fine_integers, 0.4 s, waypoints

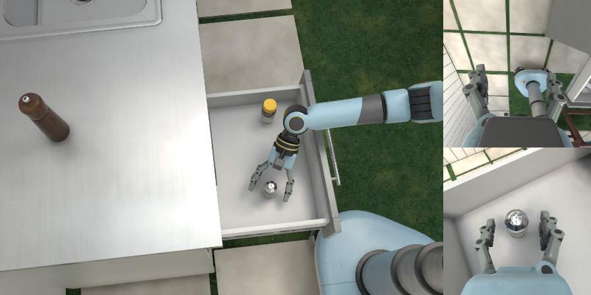R 404 -260 658, 36 67 -65, 88 -47 1, 83. L 611 241 901, -1 0 -100, 0 -100 0, 104. Camera 554 9 1853, -3 -33 -94, -99 11 -1
40371,-26007,65765,-21625,-13045,-9933,8298,61115,24124,90059,31405,-2,-151,10400

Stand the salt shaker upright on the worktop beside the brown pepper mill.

40441,-25803,65373,-21615,-12988,-9883,4295,61109,24116,90042,31400,-2,-157,10400
